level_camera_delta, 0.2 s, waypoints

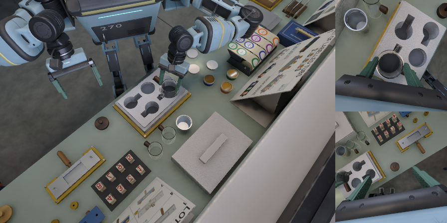R -282 581 369, 18 91 -37, -90 0 -44, 110. L 13 721 477, -18 93 -32, -88 -1 47, 67. Base. Camera 818, 1 90 44, 100 -1 0

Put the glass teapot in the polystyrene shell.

R500500500 L500508500500500500494 B500500500
